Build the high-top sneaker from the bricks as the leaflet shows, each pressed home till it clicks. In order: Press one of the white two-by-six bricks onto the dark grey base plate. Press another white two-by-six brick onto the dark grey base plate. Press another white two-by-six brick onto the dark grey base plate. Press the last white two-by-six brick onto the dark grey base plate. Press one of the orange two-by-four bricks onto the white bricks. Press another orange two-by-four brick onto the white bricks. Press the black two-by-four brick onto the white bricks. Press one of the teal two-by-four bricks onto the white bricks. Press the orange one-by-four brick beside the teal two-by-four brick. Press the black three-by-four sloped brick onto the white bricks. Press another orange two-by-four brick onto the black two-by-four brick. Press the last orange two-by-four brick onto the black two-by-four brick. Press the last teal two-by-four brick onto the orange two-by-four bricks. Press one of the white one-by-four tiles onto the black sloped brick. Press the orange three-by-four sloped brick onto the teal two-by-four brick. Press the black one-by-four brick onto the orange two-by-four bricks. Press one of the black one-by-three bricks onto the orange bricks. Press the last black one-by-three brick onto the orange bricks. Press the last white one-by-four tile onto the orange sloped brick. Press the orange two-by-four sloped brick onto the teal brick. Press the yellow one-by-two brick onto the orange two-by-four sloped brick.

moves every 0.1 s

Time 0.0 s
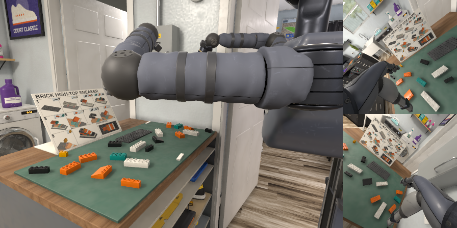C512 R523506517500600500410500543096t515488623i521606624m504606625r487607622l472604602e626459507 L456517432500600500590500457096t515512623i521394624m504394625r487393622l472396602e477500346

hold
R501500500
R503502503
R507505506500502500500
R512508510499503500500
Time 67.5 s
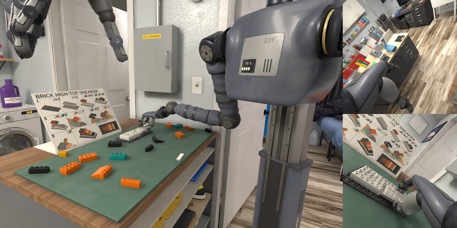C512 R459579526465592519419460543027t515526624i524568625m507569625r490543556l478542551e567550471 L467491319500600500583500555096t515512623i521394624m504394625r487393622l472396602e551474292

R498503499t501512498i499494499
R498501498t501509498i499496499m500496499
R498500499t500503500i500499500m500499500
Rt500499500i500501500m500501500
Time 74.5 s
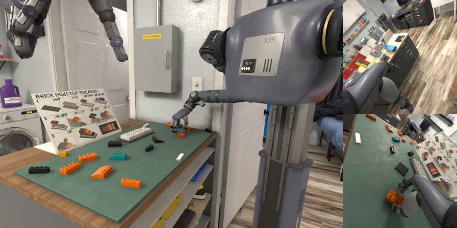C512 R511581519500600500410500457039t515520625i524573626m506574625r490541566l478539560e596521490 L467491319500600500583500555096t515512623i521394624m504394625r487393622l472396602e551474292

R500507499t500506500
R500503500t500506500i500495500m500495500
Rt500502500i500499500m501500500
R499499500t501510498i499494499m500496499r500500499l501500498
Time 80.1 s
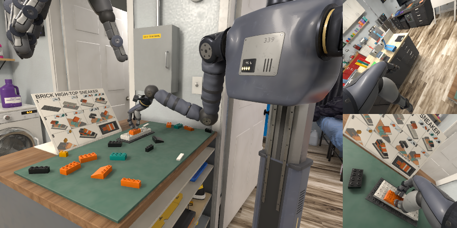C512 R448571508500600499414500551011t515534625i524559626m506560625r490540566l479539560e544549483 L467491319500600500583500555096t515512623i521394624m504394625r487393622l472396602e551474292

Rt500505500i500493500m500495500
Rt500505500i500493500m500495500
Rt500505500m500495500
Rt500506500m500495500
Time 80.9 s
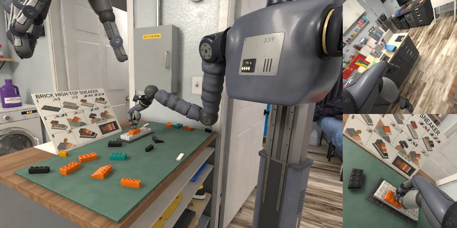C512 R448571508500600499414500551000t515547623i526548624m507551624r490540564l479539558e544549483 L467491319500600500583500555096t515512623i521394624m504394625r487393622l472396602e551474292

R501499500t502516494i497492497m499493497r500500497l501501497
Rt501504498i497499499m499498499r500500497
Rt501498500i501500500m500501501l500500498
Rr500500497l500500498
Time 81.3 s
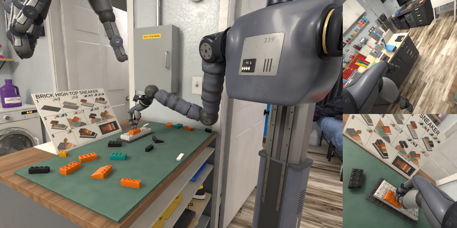C512 R448571508500600499414500551000t515545623i525550625m506552625r490540561l479540555e544549483 L467491319500600500583500555096t515512623i521394624m504394625r487393622l472396602e551474292

Rr500501498
Ri499499500l500501499
R500501500
R500503500r499501501l500500501
R500508499
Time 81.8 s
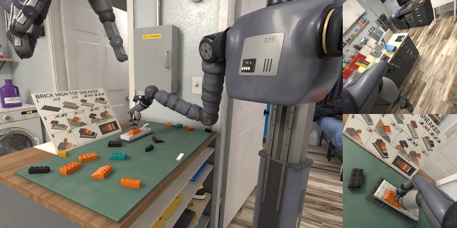C512 R448572508500600500414500551000t515544623i525550626m506553625r490541560l479540554e544550483 L467491319500600500583500555096t515512623i521394624m504394625r487393622l472396602e551474292

R500514499
R501518499500500499500
R503521499t500501499
R504523498t502516493i498493497m499493497
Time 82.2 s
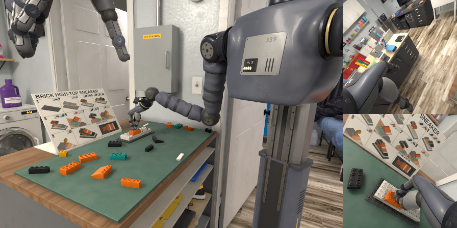C512 R448573508497600501414497551000t514543623i524548625m506552625r490542560l478540555e545550482 L468491318500600500583500555096t515512623i521394624m504394625r487393622l472396602e551474292

R505522498t505532482i496486492m499486491
Rt507539475i494482489m499481488r500500498l500501498
R505521498t507536476i495481489m499482488r500501497
R506515501t507531480i497482490m498484489r500500498l500500499
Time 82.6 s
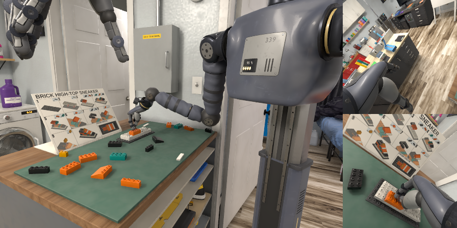C512 R447573508497600501414496551000t514550621i522548624m506551624r490542558l478541553e545550481 L468491318500600500583500555096t515512623i521394624m504394625r487393622l472396602e551474292

R504505500t504515493i498493496m500492495r500500502l501499502
R503497501t501491502i501508500m500506500r500499504l500499503
R499489501t501474503i502522502m499518502
R499485500t501466503i504527502m499524502l500500502
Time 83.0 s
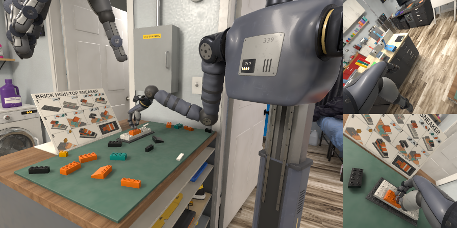C512 R448571508500600500414500551011t515536623i524562626m506562625r490541562l478540556e544550483 L467491319500600500583500555096t515512623i521394624m504394625r487393622l472396602e551474292

R500485499t500463502i501527502m499526502r500500502
R501489500t500473500i500523500m500524500r500500502l501500502
Rt500484500i498514499r500500502
Rt500493500r500500502l500500502
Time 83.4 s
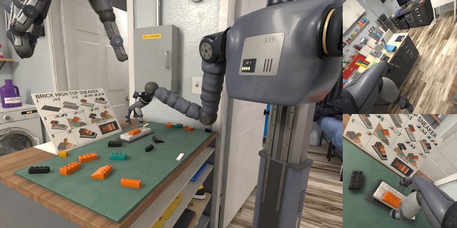C512 R448567508500600500414500551070t515504624i524589626m506589626r490541564l478540558e543549484 L467491319500600500583500555096t515512623i521394624m504394625r487393622l472396602e551474292

Rt500499500i499502499
R500500500
R498499495500498500500r500499501l501499501
R495500488500494500500
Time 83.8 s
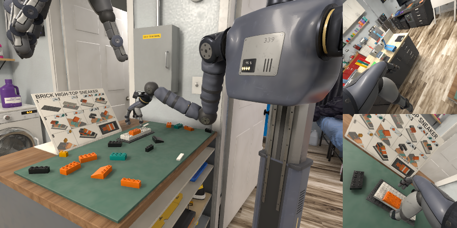C512 R448567506500600500413500549071t515504624i524590626m506591626r490541565l478539559e542549484 L467491319500600500583500555096t515512623i521394624m504394625r487393622l472396602e551474292

R490500477500487500500
R484500464500480500500
R479500454500476500500
R477501449500473500500
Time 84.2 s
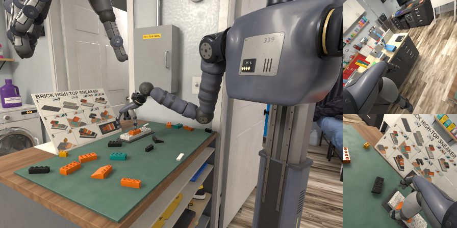C512 R440567490501600500402501520071t515504624i524590626m506591626r490540566l479539560e539548486 L467491319500600500583500555096t515512623i521394624m504394625r487393622l472396602e551474292

R477501447500471500500
R477502446500471500500
R477503445499471501500
R476504445499471501500
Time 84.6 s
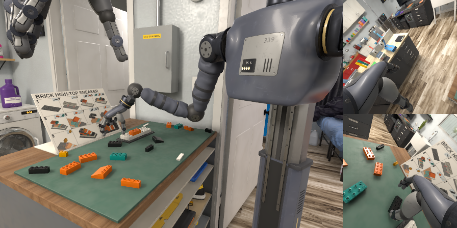C512 R430568466500600501403500476071t515504624i524590626m506591626r490540566l479539560e528546488 L467491319500600500583500555096t515512623i521394624m504394625r487393622l472396602e551474292

R476505446499471500500
R476506446499471500500
R476507446499471500500
R476508446499471501500
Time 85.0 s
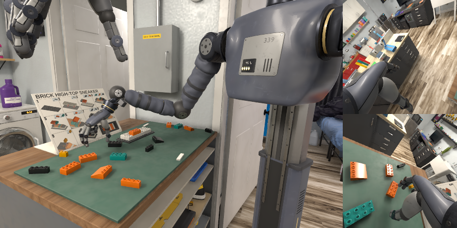C512 R419571443501600501422501437071t515504624i524590626m506591626r490540566l479539560e511542485 L467491319500600500583500555096t515512623i521394624m504394625r487393622l472396602e551474292

R477508447499472501500
R478508449500473500500
R480507454500476500500
R483507462499480501500
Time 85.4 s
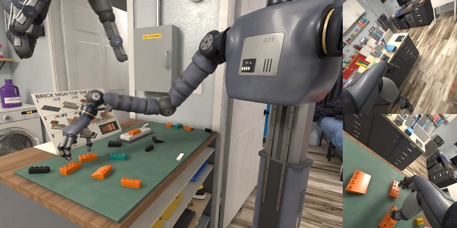C512 R409575422501600501451501413071t515504624i524590626m506591626r490540566l479539560e493537474 L467491318500600500583500555096t515512623i521394624m504394625r487393622l472396602e551474292

R488505471499485501500
R492503480499490501500
R495503488499494500500
R498504496500497500500
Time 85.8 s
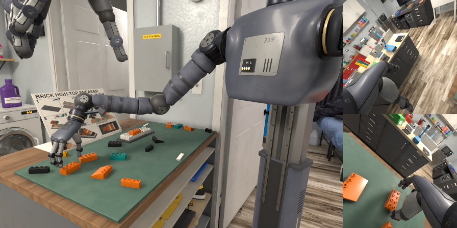C512 R406577415500600500464500407071t515504624i524590626m506591626r490540566l479539560e485533466 L467491319500600500583500555096t515512623i521394624m504394625r487393622l472396602e551474292

R500504500
hold
hold
R500499500
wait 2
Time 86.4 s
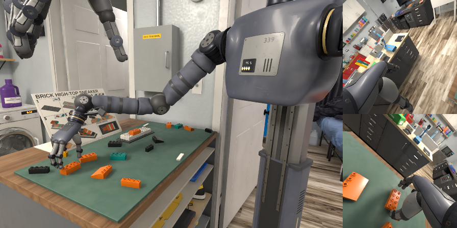C512 R406577415500600501464501407071t515504624i524590626m506591626r490540566l479539560e485533465 L467491319500600500583500555096t515512623i521394624m504394625r487393622l472396602e551474292

R500506500499501500500
R501513500
R501515500
R500511500t500505500i500496500m500496500
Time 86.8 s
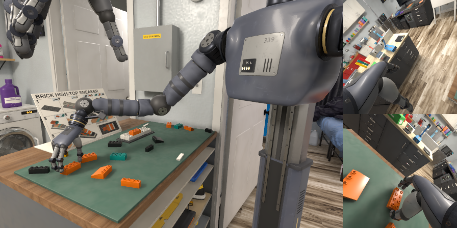C512 R406582415500600500463500407071t515504624i524590626m506591626r490540566l479539560e486534465 L467491319500600500583500555096t515512623i521394624m504394625r487393622l472396602e551474292

R500506500t500506500m500495500
R501503500i500495500
Rt500501500i500499500m500499500
R500499500t500509500i500496500m500496499r500500499l500500499
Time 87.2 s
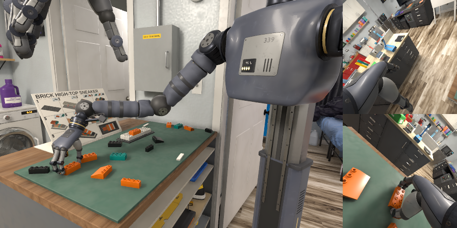C512 R406584415500600500463500407062t515509624i524586625m506586626r490540566l479539560e486534464 L467491319500600500583500555096t515512623i521394624m504394625r487393622l472396602e551474292

R501491504t501519498i499491499m500491498r500500497l500500497
R503483510t501525497i499488499m500488498l501500497
R508478524499501500500t501520498i499490500m500490499r500500497
R513477539499502499500t501517498m500491499r500500497l501501497e514503530
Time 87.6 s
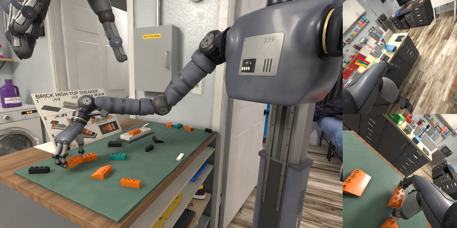C512 R408577420500600499463499407058t515511624i523585625m506585625r490540563l479539557e488534470 L467491318500600500583500555096t515512623i521394624m504394625r487393622l472396602e551474292

R517484550498502499500t501512499i500493500m500493499
R519492557498503498500t500509500i500495500m500495500r500500497
R520495560499503498500t500507500i500496500m500496500r500501497l500500498
R520495559499502498500t500506500
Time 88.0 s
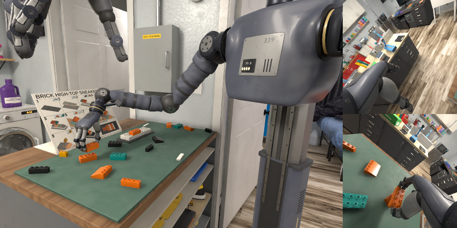C512 R416572444501600497459498409060t515510625i524585626m506585626r490540559l479540554e498535486 L467491319500600500583500555096t515512623i521394624m504394625r487393622l472396602e551474292

R520496559499502499500t500507500l500501499
R520496559499503499500t500509499i500495500m500495499r500501499l500501499
R520496559499503498500t501511499r500501499l500501499
R519496559499503498500t501514499i499493500m500494499r500501498l500501499
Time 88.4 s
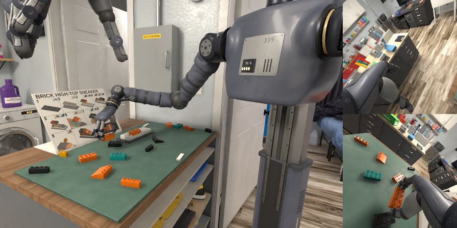C512 R425570469503600495455496411060t515510624i524584626m506585625r490542558l478541552e510532500 L467491319500600500583500555096t515512623i521394624m504394625r487393622l472396602e551474292

R519496559499502499500t501512499i499494499l500501499
R519496559499502499500t501510499m500495499r499501499
R519496558499503498500i500496500l500500499
R519497555499503498500t500508499m500496499
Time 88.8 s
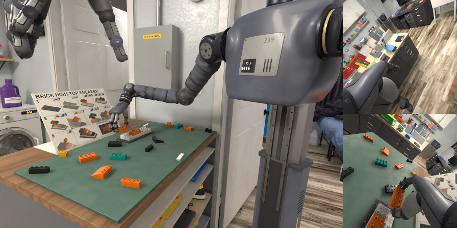C512 R434568495504600492452495413059t515510624i524584625m506584625r490542556l478542551e518528508 L467491319500600500583500555096t515512623i521394624m504394625r487393622l472396602e551474292

R516500547499502499500t500506500i500497500m500498500r500500501l501499501
R513503538t500505500i500497500r500500502l501499502
R509505526500501499500t500505500i500498500r500499503l501499503
R505506516
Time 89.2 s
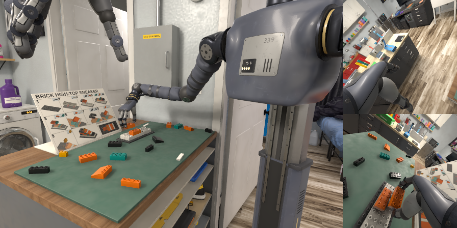C512 R440569512504599490449494414060t515509624i524585625m506585625r490542558l479541553e520525512 L467491319500600500583500555096t515512623i521394624m504394625r487393622l472396602e551474292

R502506507t500507500i500497500m500497500
R501506502t500508500i500496500
Rm500496500r500500499l500500499
hold
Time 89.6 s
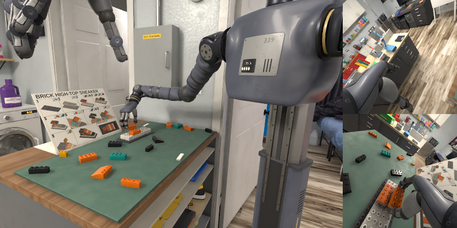C512 R441572514505599491449494414060t515510624i524585625m506585626r490542559l478540554e520525512 L467491319500600500583500555096t515512623i521394624m504394625r487393622l472396602e551474292

hold
R500505499
R500511499499500499500
R500511499
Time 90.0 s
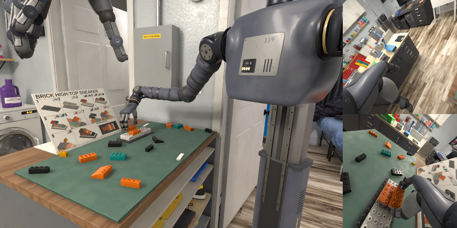C512 R441574513506599490449494414060t515510624i524585625m506585626r490542559l478540553e519526511 L467491319500600500583500555096t515512623i521394624m504394625r487393622l472396602e551474292

R499508499
R500504499
R501501498
R501501497
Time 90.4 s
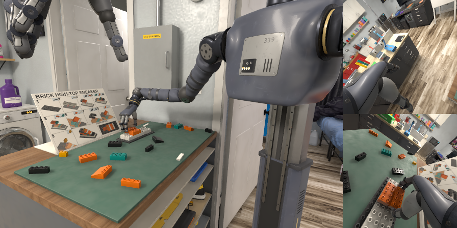C512 R441576513506599490449494414060t515510624i524585625m506585626r490542559l478540553e519526511 L467491319500600500583500555096t515512623i521394624m504394625r487393622l472396602e551474292

R501501497501500500500
R501501497503500501500
R502502498505501503500
R502501498506501504500
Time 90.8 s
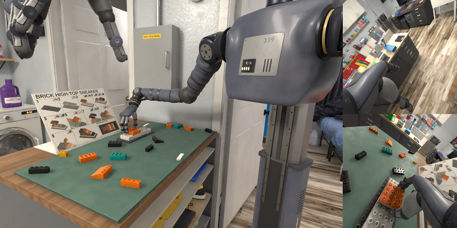C512 R441576512504600494449497414060t515510624i524584625m506585626r490542559l478540553e522527511 L467491319500600500583500555096t515512623i521394624m504394625r487393622l472396602e551474292

R501501498505500503500t501505500i499498500m500498500
Rt501502500i500499500m500499500
R500500500t500499500i500501500m500501500
Rt500498500i500502500m500502500
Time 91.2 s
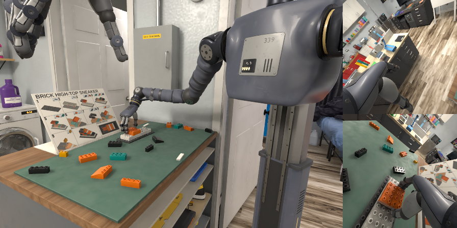C512 R441576512501600499449500414061t515509624i524585625m506585626r490542559l478540553e524528511 L467491319500600500583500555096t515512623i521394624m504394625r487393622l472396602e551474292

R500499500t500497500i500503500m500503500
R500494500
R500489500r500500501l500500501
R500487500501500501500r500500503l500500502
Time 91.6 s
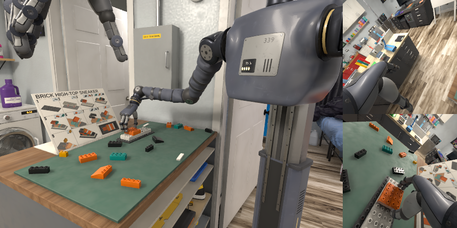C512 R441574512501600499449499414067t515506624i524588625m506588626r490542559l478540553e524527511 L467491319500600500583500555096t515512623i521394624m504394625r487393622l472396602e551474292

R501488500r500500504
R501493500
Rr500500502l500500502
Rr500500502
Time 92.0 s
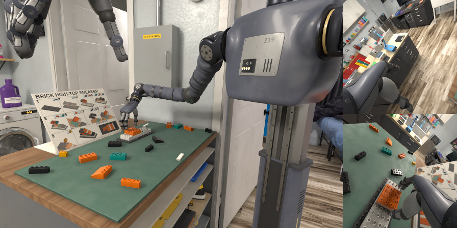C512 R441571512500600500449500414067t515506624i524588625m506588626r490541563l478540555e525527512 L467491319500600500583500555096t515512623i521394624m504394625r487393622l472396602e551474292

Rt500508500i500492500m500492500r500499504l501499504
Rt500512500i500488500m500488500r500499503
Rt500512500i500488500m500488500
R500499501500500501500t500510500i500488500m500487500
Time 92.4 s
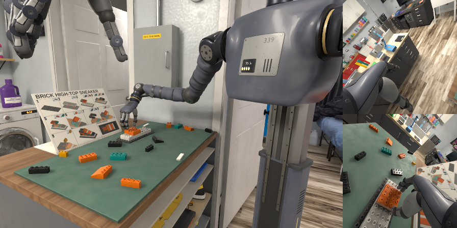C512 R441571512500600500449500414047t515516624i524577626m506577626r490540566l479539559e525527512 L467491319500600500583500555096t515512623i521394624m504394625r487393622l472396602e551474292

Rt500510500i500488500m500487500
R501500500t500509500i500488500m500488500
Rt500510500i500494500m500494500
Rt500503499i499497499m500497499
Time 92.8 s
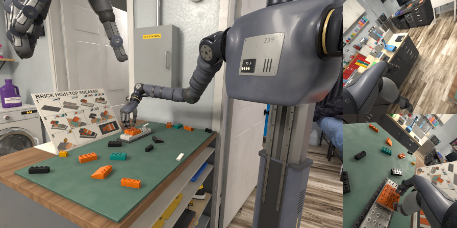C512 R441571512500600500449499414022t515526625i524564626m506564626r490540566l479539559e525527512 L467491319500600500583500555096t515512623i521394624m504394625r487393622l472396602e551474292

Rt501517495i498490497m500491496r500500498l500500499
Rt500501499i500498499m500498499r500499500l500500501
Rt501511497i500495499m500494498r500500498l500500499
Rt500495503i501504502m500504502r500500501l500500501
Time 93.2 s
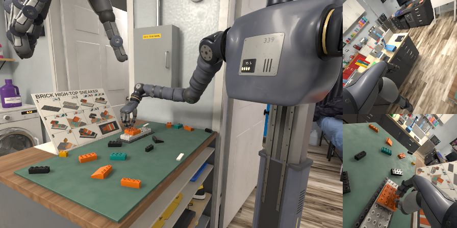C512 R441571512500600500449499414009t515535622i523559624m506559624r490540565l478539559e525527512 L467491319500600500583500555096t515512623i521394624m504394625r487393622l472396602e551474292

Rt500502500i500499500m500499500r500501500l501500499
Rt499494502i500504501m500504502r500500501l501500501
Rm500503501
hold
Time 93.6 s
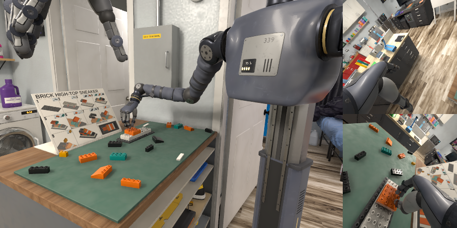C512 R441571512500600500449499414014t515533624i523562625m506561625r490540566l479539560e525527512 L467491319500600500583500555096t515512623i521394624m504394625r487393622l472396602e551474292

hold
hold
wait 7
R500502500
R500507500
